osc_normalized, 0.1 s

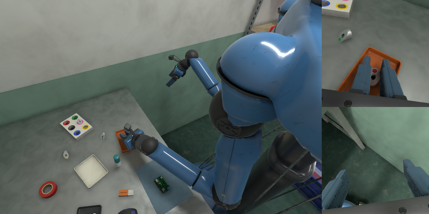R 571 -260 82, 46 20 -87, 45 -89 3, 94. L 495 217 40, 85 -9 -53, -11 -99 0, 19. Base. Camera 54 523 780, 41 -56 -72, -77 -63 5

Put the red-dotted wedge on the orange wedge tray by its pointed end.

[0.000, 0.000, 0.000, 0.000, 0.000, 0.000, -1.00, 0.000, 0.000, 0.000, 0.000, 0.000, 0.000, 0.06, 0.000, 0.000, 0.000]
